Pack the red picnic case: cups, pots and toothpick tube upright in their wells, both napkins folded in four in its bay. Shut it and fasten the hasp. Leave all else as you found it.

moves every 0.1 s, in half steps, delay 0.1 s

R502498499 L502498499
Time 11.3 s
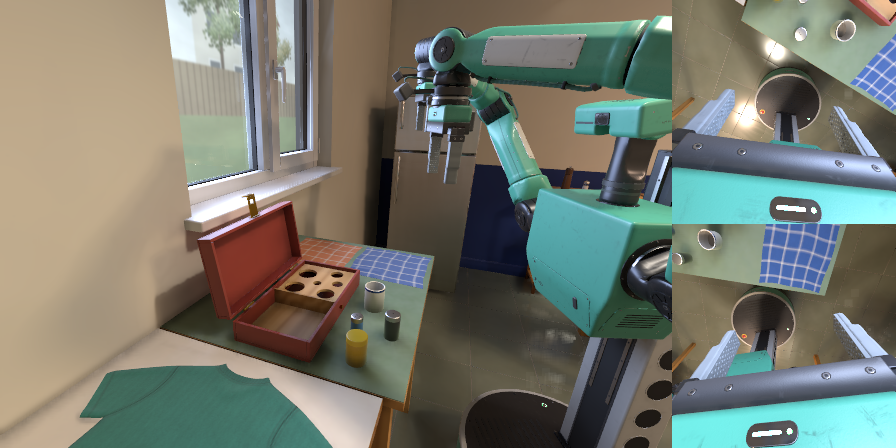C518 R568507507500600500501500600110e641486552 L553524407499600500502500600110e617486341

B503502497
B511509489
B522518478
B532525467
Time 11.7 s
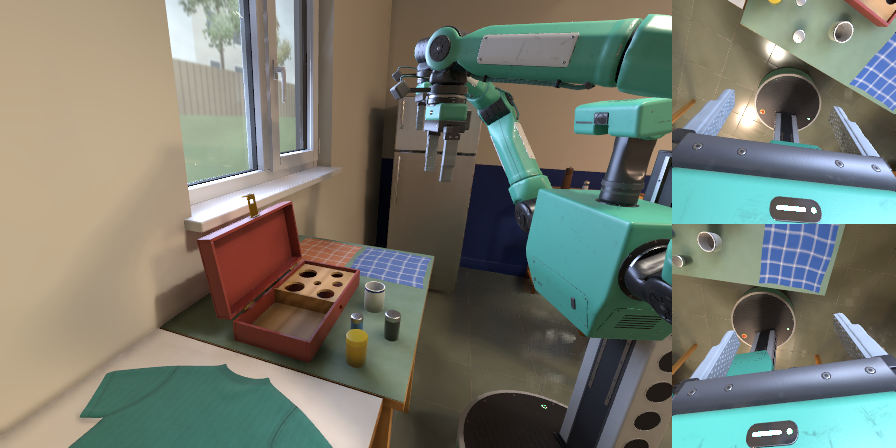C518 R566507508500600500505500600110e639486550 L549524409499600500505500600110e608486340

B540531459
L500500497 B546535454
R506498500 B549536451
B549536451
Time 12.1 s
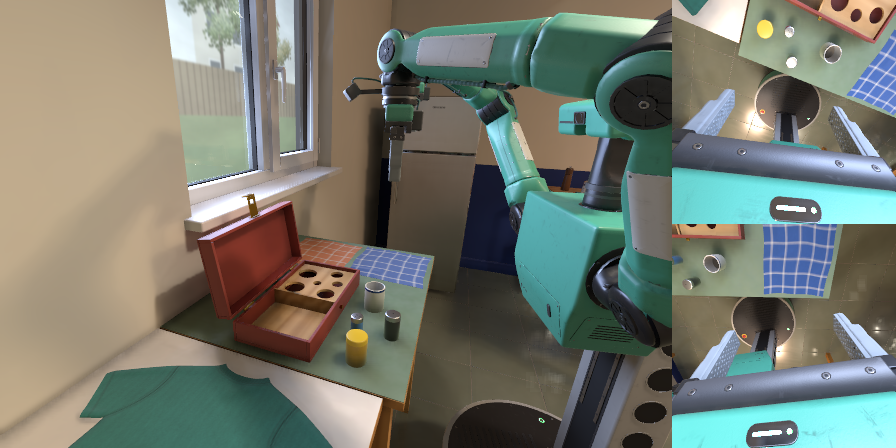C518 R556507508500600500518500598110e635486541 L525524413499600501519500598110e576486337

B545534454
B540530459
B532524467
B522518477
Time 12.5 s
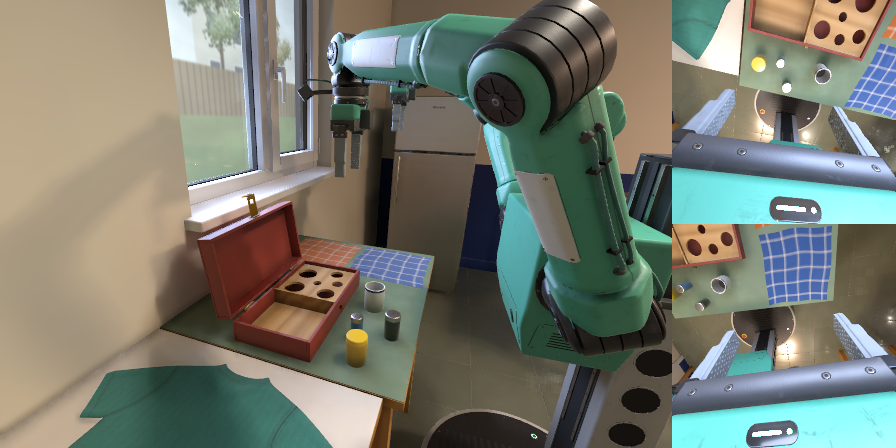C518 R547508511500600500530500595110e631486534 L505524420500600501531500595110e547486338

B511509488
hold
hold
hold
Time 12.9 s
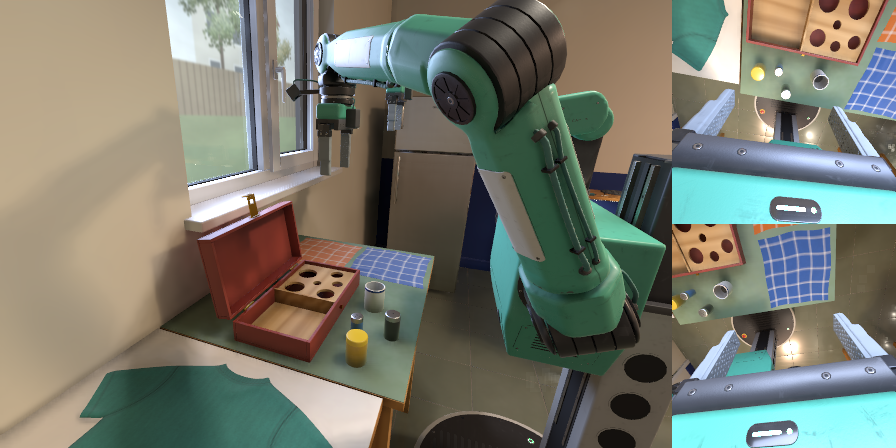C518 R547507511500600500532500595110e631486532 L503524422499600501533500594110e542486339

hold
hold
hold
hold
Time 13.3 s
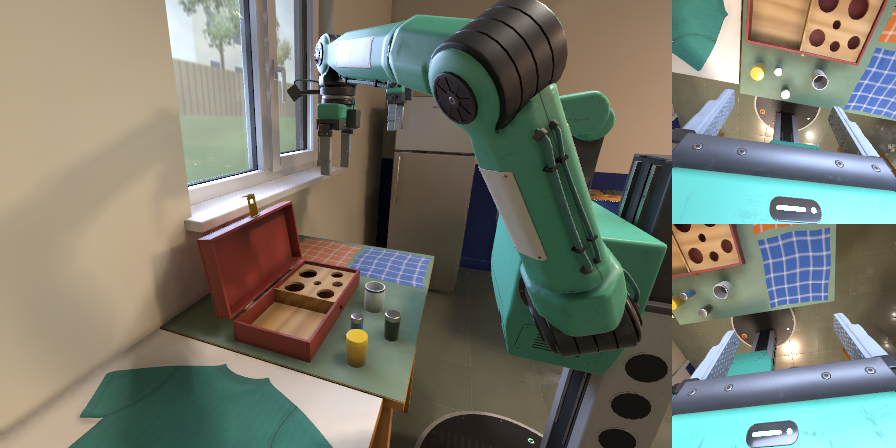C518 R546508512500600500532500595110e630486532 L502524422500600500533500594110e542486339

R504504499500500500497 L505502496500500500497
R506530500500498500500e494524529 L508524491500502500500
R507560502500496500495e490548559 L511550482500506500496e482520470
R511588506500496500500e491566576 L515574474500508500500
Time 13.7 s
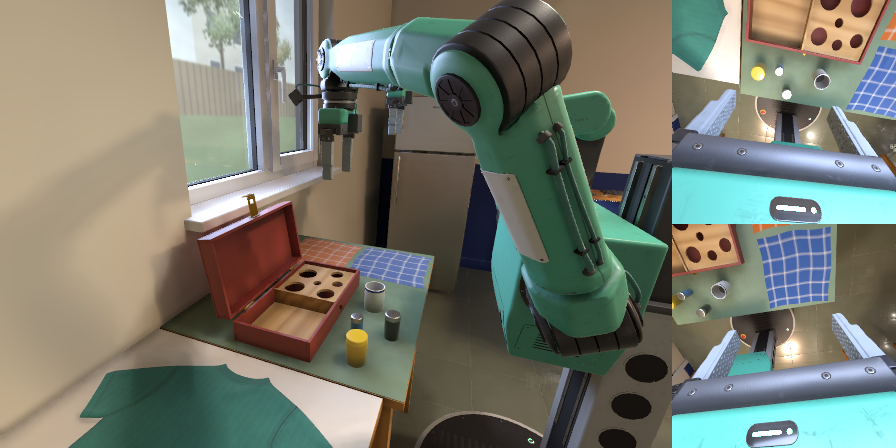C518 R547514512500600500531500595102e629492539 L503530420499600500535500594103e540488336

R512606508500494500495e497570574 L518590469500510500495e470536449
R515612505500494500500 L521594466500510500500
R514610504500494500495 L523596465500510500496
R514610504500494500500e502564548 L523596465500510500500e485532461
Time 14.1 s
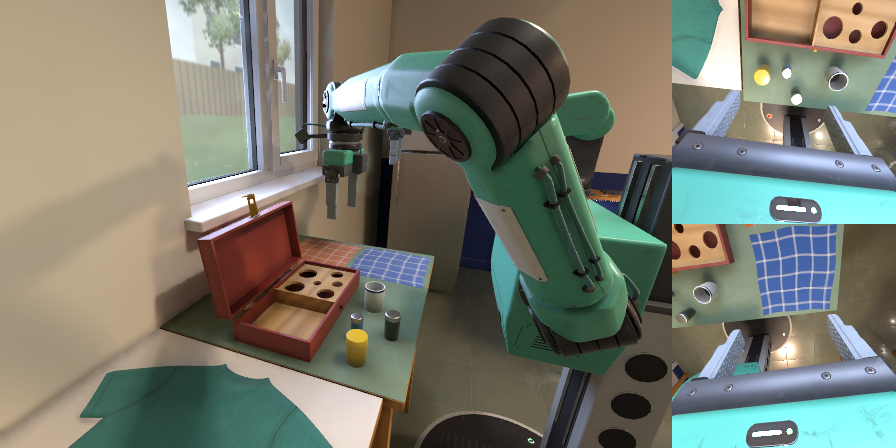C518 R550539513500600501526499596092e631505552 L507551413499600500542500591094e535495325

R515612505500494500495e501568547 L521596466500510500495e486530465
R514612507498492501500e504560539 L519594467500510500500e484532469
R514612507500492500496e506552532 L521594466502510499496e482534470
R514612507500494500500e505548527 L521596466502510499500e471548469
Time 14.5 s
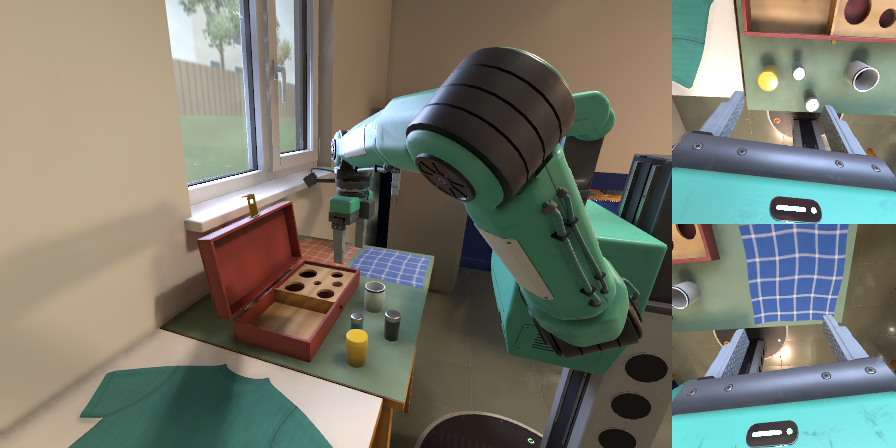C518 R553564515500600500521500598083e632519561 L511572406499600500549500587085e532502317

R512608505500494500497e504546523 L521596466500510500495e463560469
R511588504e502538517 L521594466500510500500e469556474
R510564502500496500500e497536515 L519590467500508500500
R506532500e496524511 L516572473500508500500e477544483
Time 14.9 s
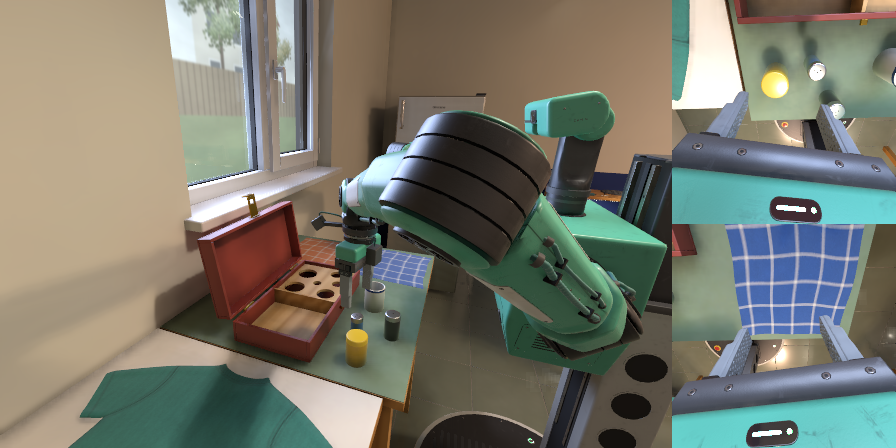C518 R555583516500600500517500599080e633528566 L515593399500600500555500584080e526513311

L513552481500506500500e476548484
R502498499 L506526489e484532490
L503506495500500500497
L502498499500500500497
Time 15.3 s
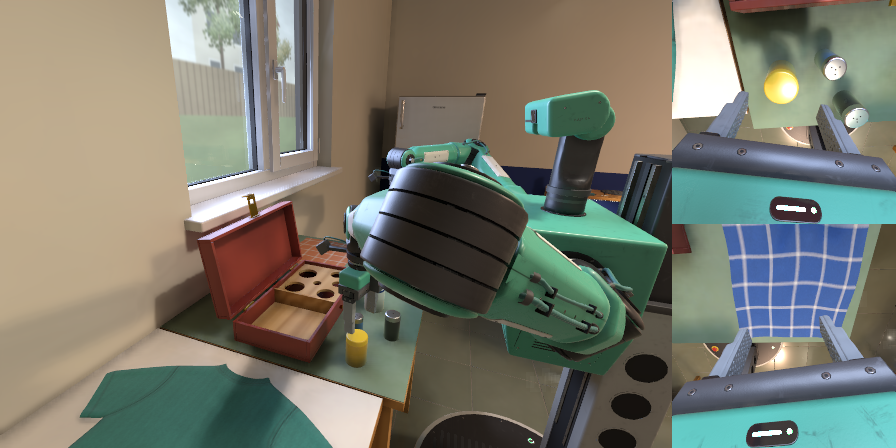C518 R555585516500600500517500599080e633529566 L516600397500600500557500582077e523520308

hold
hold
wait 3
R503496497
L502496499
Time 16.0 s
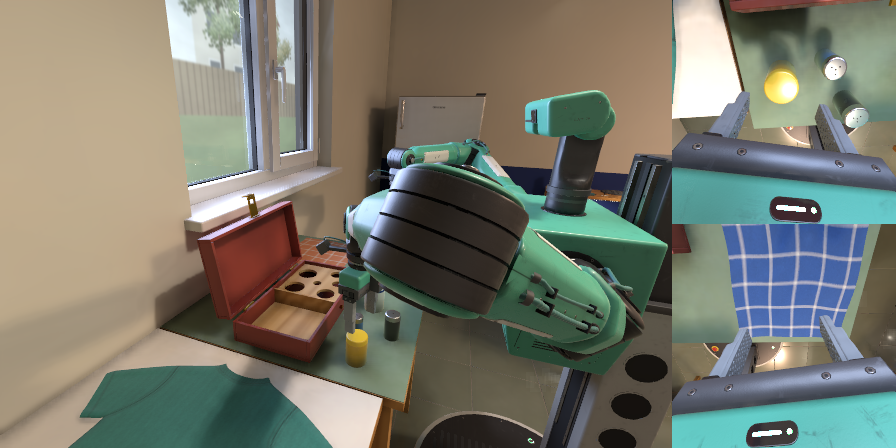C518 R555585516500600500517500599080e633529566 L516600397500600500557500582077e523520308

hold
hold
hold
L496518498500500500494
L493538498500500500493
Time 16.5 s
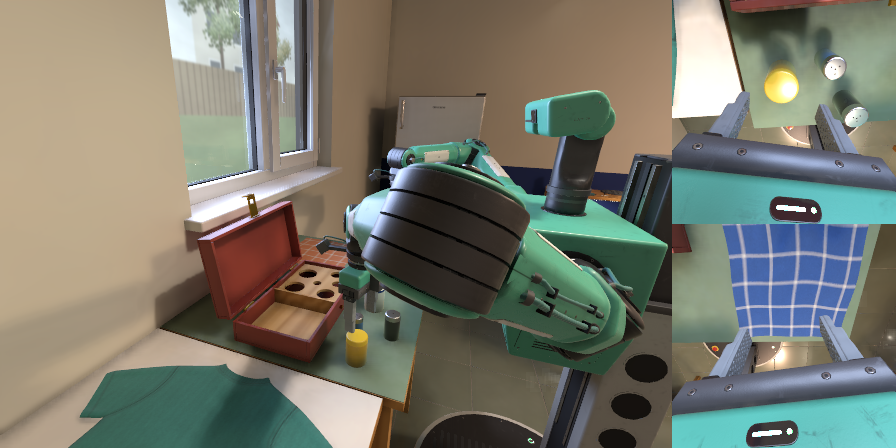C518 R555584516500600500517500599080e633529566 L516600397500600500557500582077e523521308

L493548498
L496546498e480530507
L499542498e479540503
L502534499e481534503
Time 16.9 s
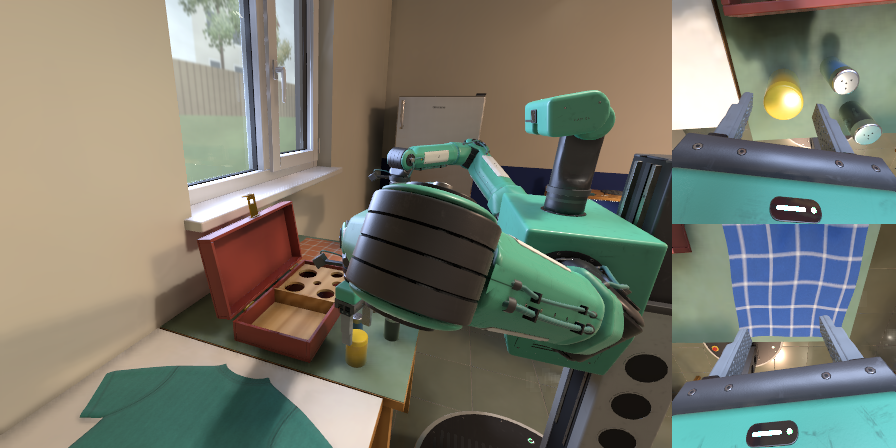C518 R555585516500600500517500599080e633529566 L515611397500600500557500582070e518527309

L502520499
hold
hold
L503498500500500500469
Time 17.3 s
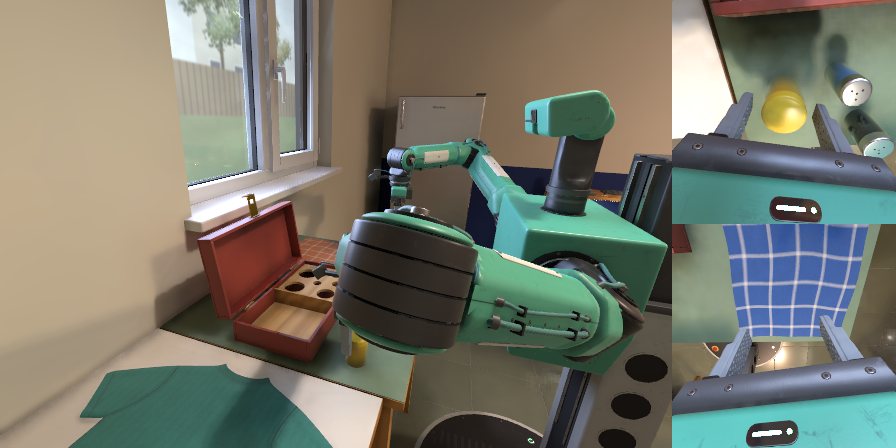C518 R555585516500600500517500599080e633529566 L514615397500600500557500582070e517529309

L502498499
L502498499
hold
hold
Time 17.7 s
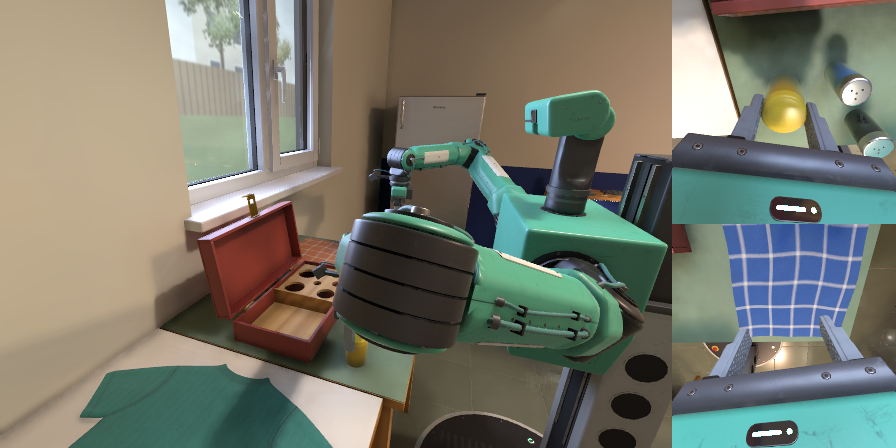C518 R555585516500600500517500599080e633529566 L515615397500600500557500582047e517529309

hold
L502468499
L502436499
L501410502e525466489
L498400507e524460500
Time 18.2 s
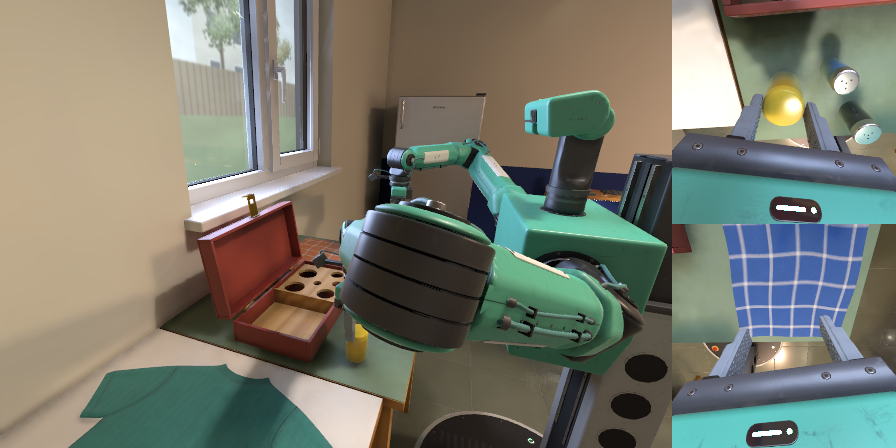C518 R555585516500600500517500599080e633529566 L515603397500600500557500582048e521525307

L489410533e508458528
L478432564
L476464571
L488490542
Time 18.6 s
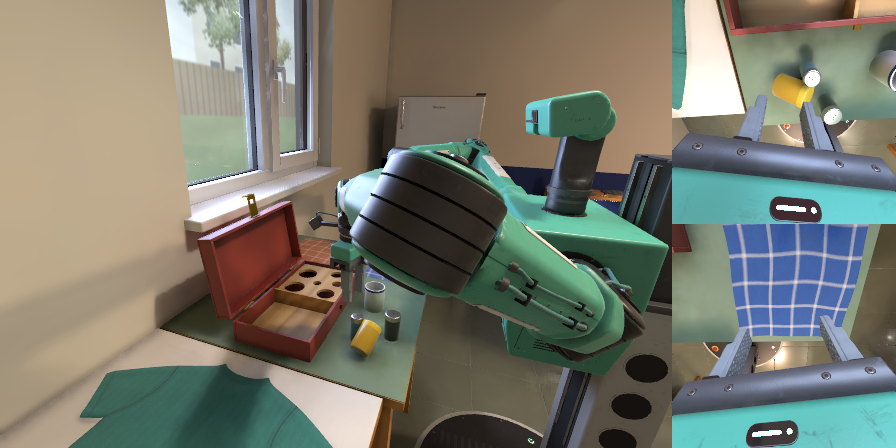C518 R555585516500600500517500599080e633529566 L511588408500600500557500582039e520517317

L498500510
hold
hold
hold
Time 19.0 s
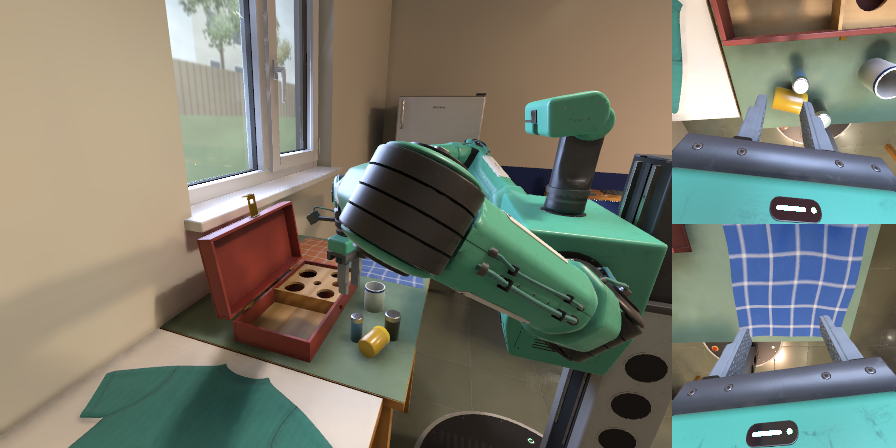C518 R555584516500600500517500599080e633529566 L510588409500600500557500582039e519517319

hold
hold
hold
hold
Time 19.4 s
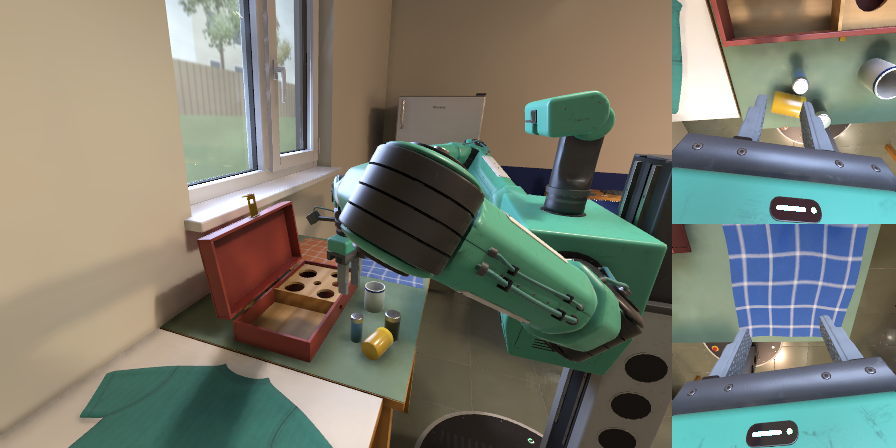C518 R555585516500600500517500599080e633529566 L510588410500600500557500582039e519517319

hold
hold
L512522511500494500512
L522544523500490500521
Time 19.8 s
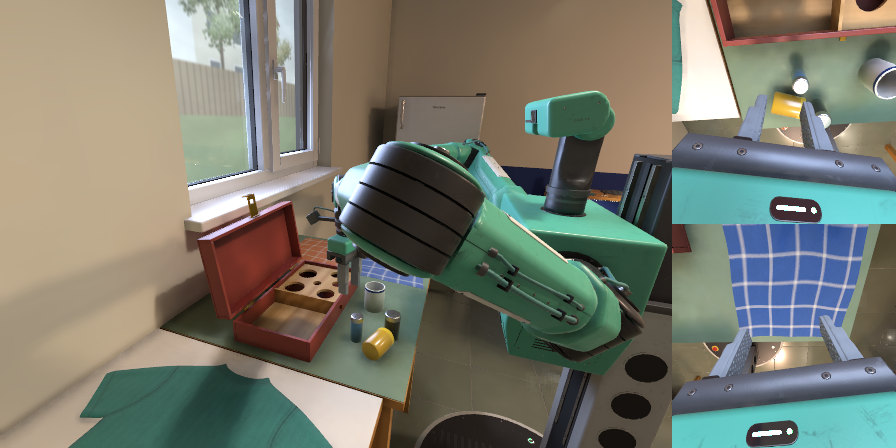C518 R555584516500600500517500599080e633529566 L511590410500600500555500583047e518517320

L525552526500490500500
L521544521500490500500e485502534
L512524511
L507506502500498500500
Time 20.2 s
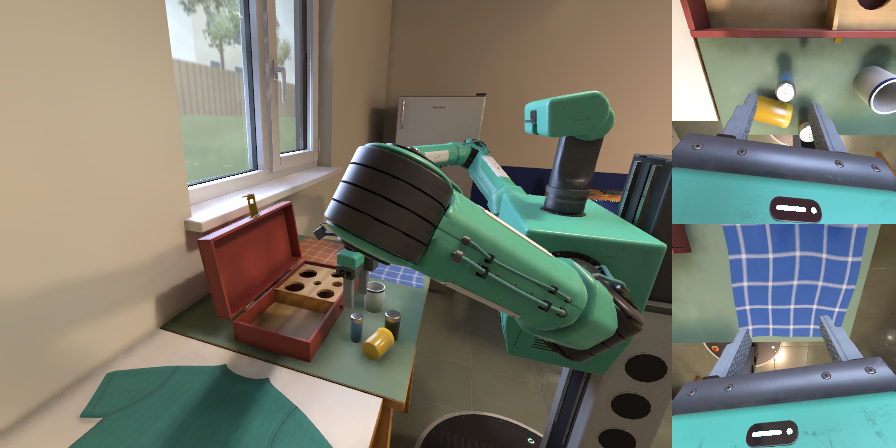C518 R555585516500600500517500599080e633529566 L515599415500600500550500587060e515518326

hold
L500498497
hold
hold
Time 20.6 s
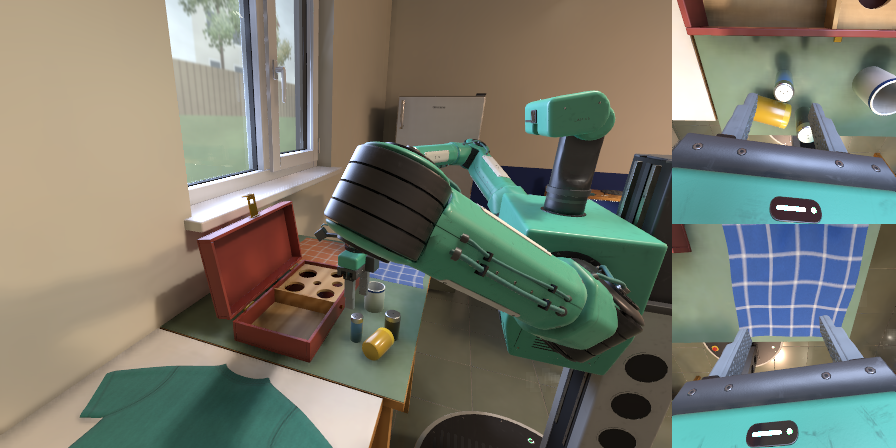C518 R555585516500600500517500599080e633529566 L515599415500600500550500587060e515518327

L500522500500500500494
L500546500501500502492
L500558500
L500556500e485520516
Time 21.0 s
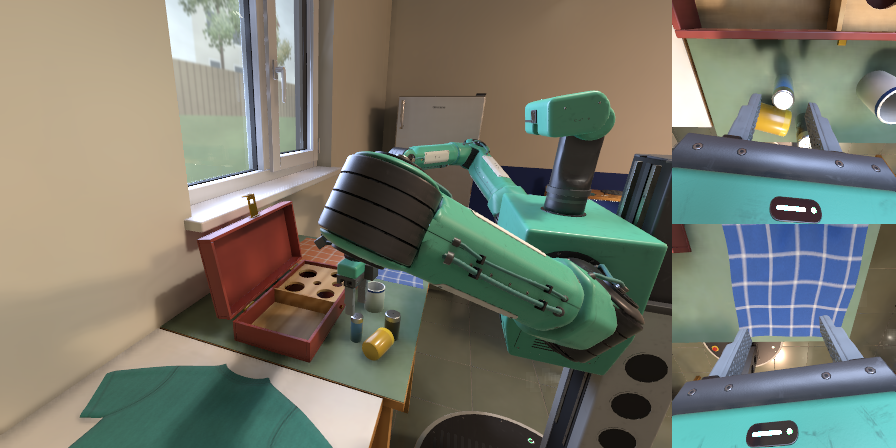C518 R555585516500600500517500599080e633529566 L515608416500600500550500587052e512522328

L502548499e486518515
L502538499500500500500e486518512
L502522499e491512508
Le497504503
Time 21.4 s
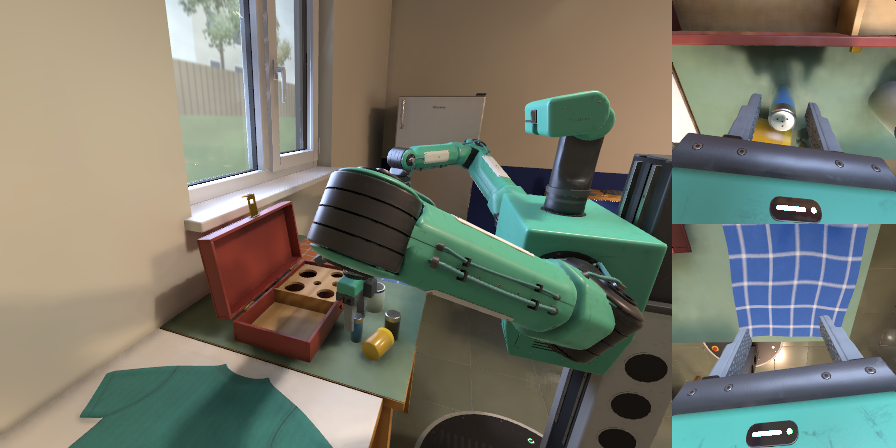C518 R555585516500600500517500599080e633529566 L514616416500600500550500587052e510525331

hold
L502498499500500500469
hold
hold
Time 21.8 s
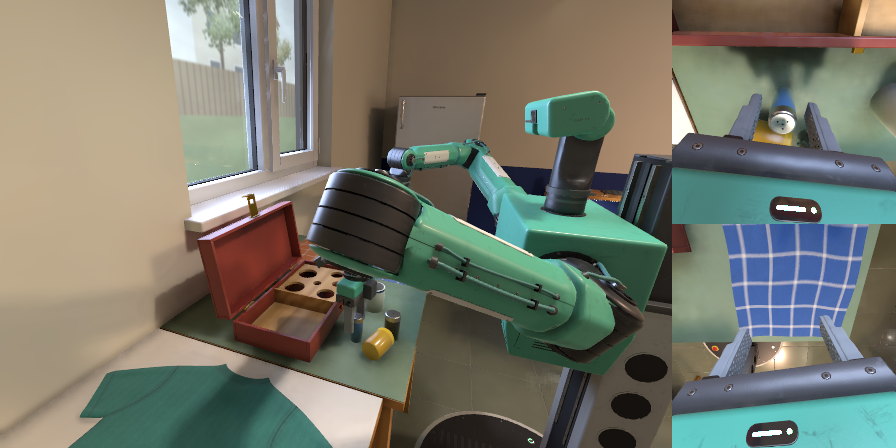C518 R555585516500600500517500599080e633529566 L515616416500600500550500587029e510525331

hold
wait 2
L500472497500500500490
L500442497
L502418499e523468483
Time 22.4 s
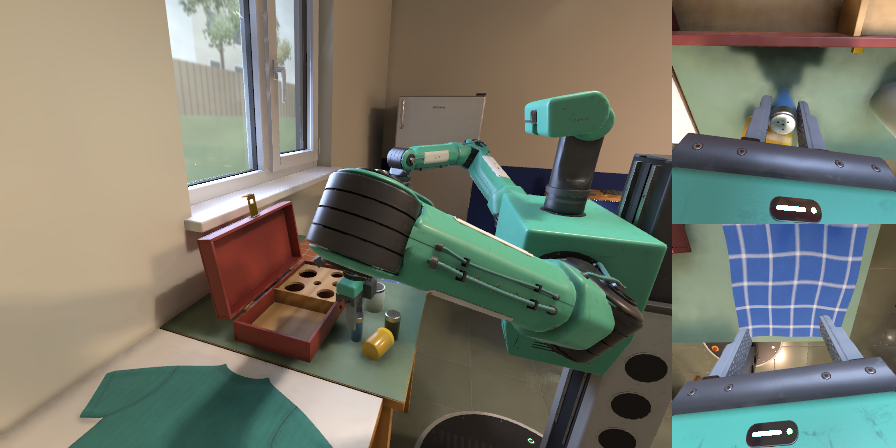C518 R555585516500600500517500599080e633529566 L514612416500600500550500587029e512523329

L501406504e525462489
L495408525e518464511
L489424549e505470540
L483454575e490482572
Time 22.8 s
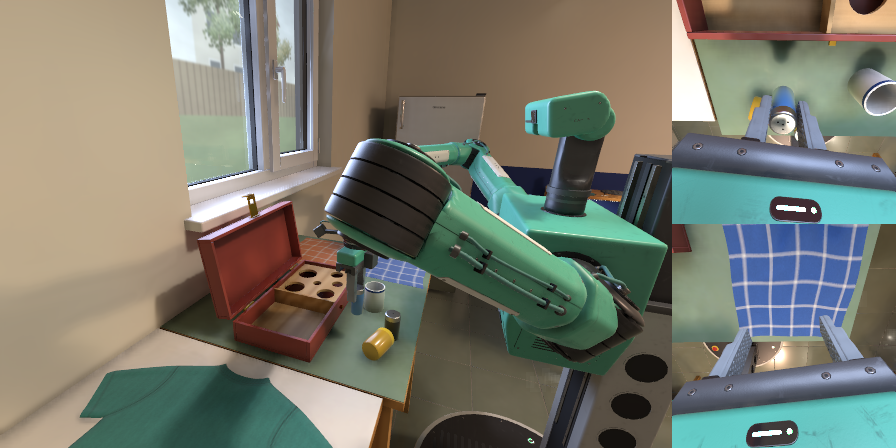C518 R556584516500600500517500599080e633529566 L514593419500600500550500587029e516515331

L480482594e482492592
L480498599e481502601
L480502599e485508600
L481502598e490512598
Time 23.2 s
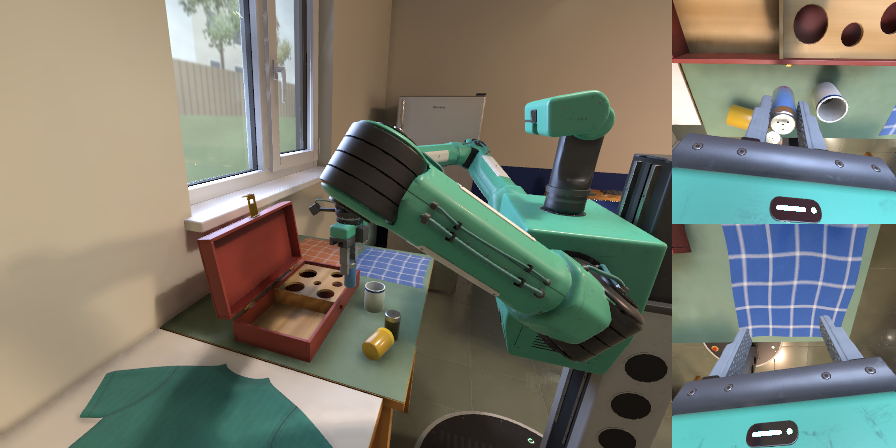C518 R555585516500600500517500599080e633529566 L509590440501600499550500587029e512514352

L480502596e493516596
L482512587e493522587
L485524571e493526572
L491536542e494526548
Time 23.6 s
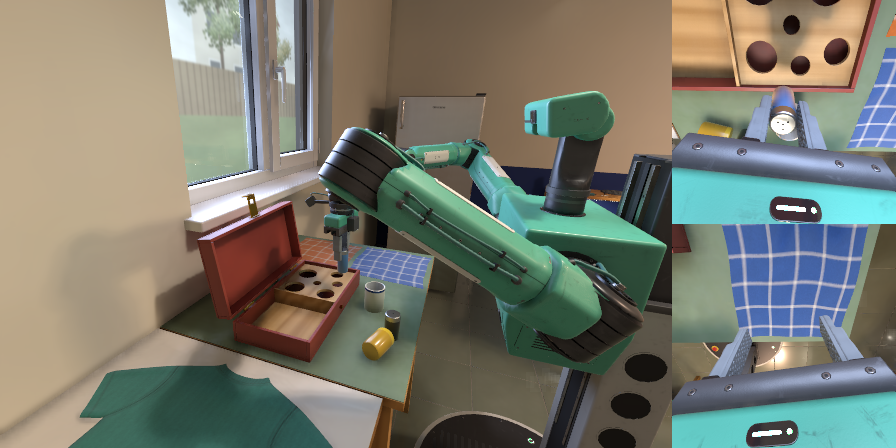C518 R555585516500600500517500599080e633529566 L505592460501600499550500587029e511518371

L497540518e492524525
L498526504e494516511
hold
hold
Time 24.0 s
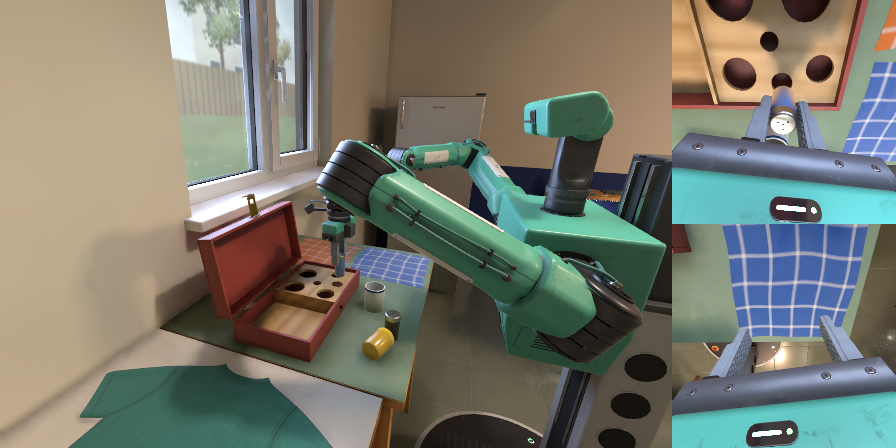C518 R555584516500600500517500599080e633529566 L504598464500600500550500587029e510521375

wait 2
L502498496
hold
L502498496
hold
L500498497
hold
L500500497
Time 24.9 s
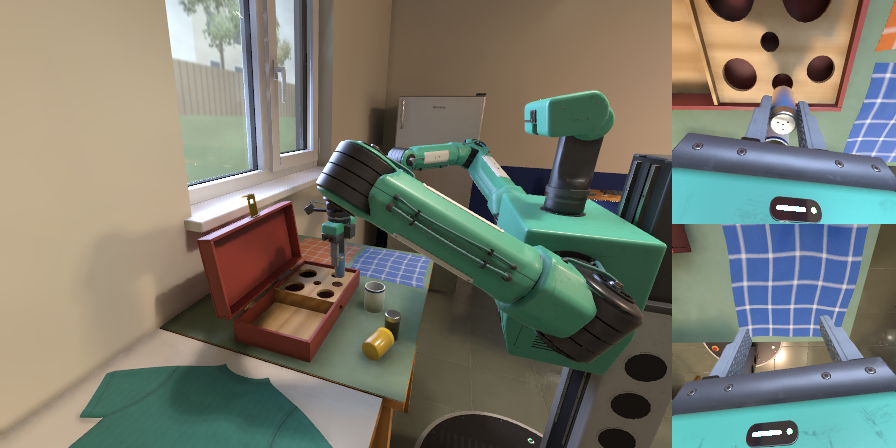C518 R555585516500600500517500599080e633529566 L504598464500600500550500587029e510521374

L495514497
L490528498
L493532498
L499528498
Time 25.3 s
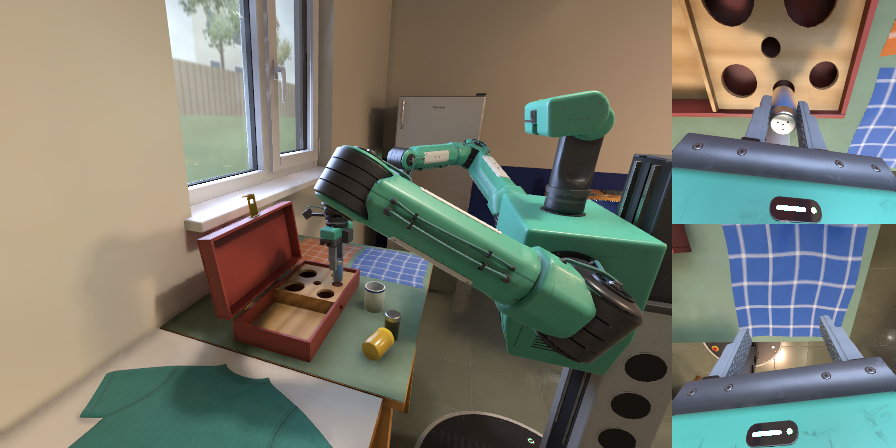C518 R555585516500600500517500599080e633529566 L502604464500600500550500587029e509524375

L502528499
L502530499
L500536497e495516507
L502538496e495516507
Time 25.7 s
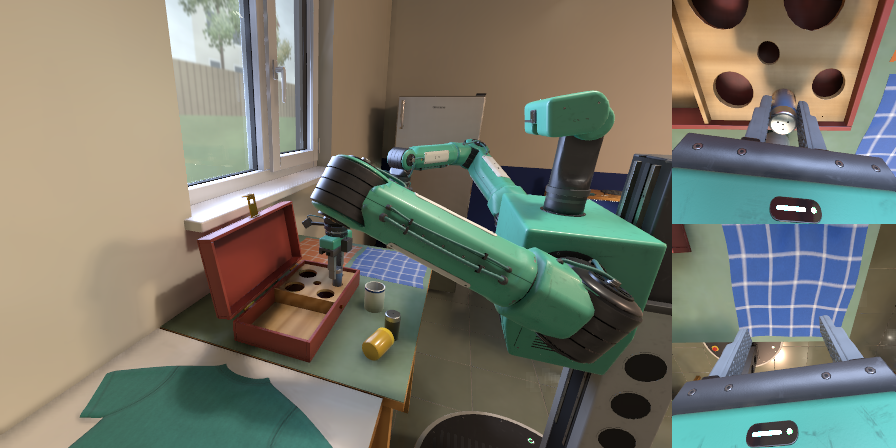C518 R555585516500600500517500599080e633529566 L502611464500600500550500587029e508527376

L503522497
hold
hold
hold
L502502499503500500510
